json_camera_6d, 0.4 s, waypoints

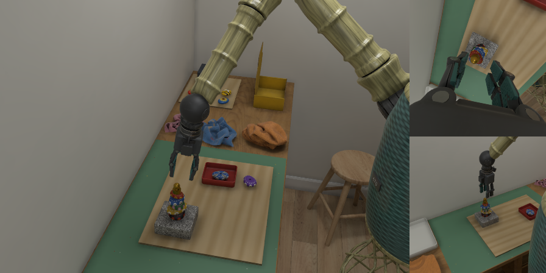R -70 106 1405, -18 81 56, 98 18 5, 50. Camera 1112, 3 -83 -55
{"arm": {"position": [-0.070, 0.106, 1.405], "rotation": [0.064, -0.559, 0.827, 0.982, 0.182, 0.047], "gripper": 0.050}}

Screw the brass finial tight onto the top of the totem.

{"arm": {"position": [-0.028, 0.085, 1.394], "rotation": [-0.140, -0.569, 0.810, 0.937, 0.189, 0.294], "gripper": 0.050}}
